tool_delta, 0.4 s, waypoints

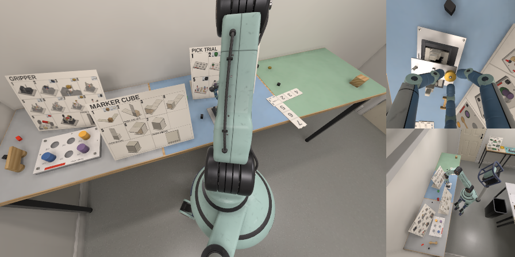R 170 622 603, 0 100 -1, 0 1 100, 29, tips 0 -23 147, 19 11 147, -20 12 147. Base. Head -63 57. Camera 708, 0 84 54, 100 0 0

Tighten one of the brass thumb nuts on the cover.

R500500504500499396499t500500500i500500499m500500500 B500500500 E500500
